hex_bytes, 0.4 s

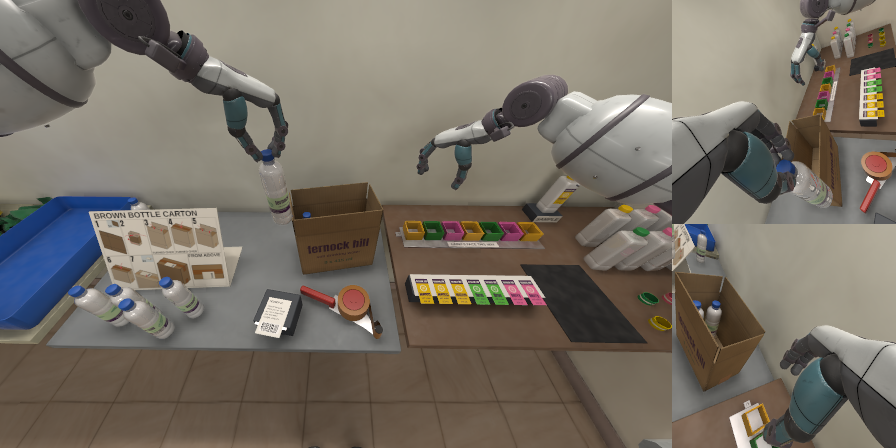R 302 369 559, 1 100 1, -63 0 77, 85, tips 21 5 153, 34 110 155, 9 111 155. L -150 230 444, 2 100 2, -77 3 -63, 18, tips 22 -39 153, 34 -76 154, 9 -79 155. Base. Head 0 46. Camera 1532, 0 72 70, 100 0 0

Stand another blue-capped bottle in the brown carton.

80080080080080080048680080080080080080080080080085C3658208258057C5F94800800800800800800800800800800800800800800
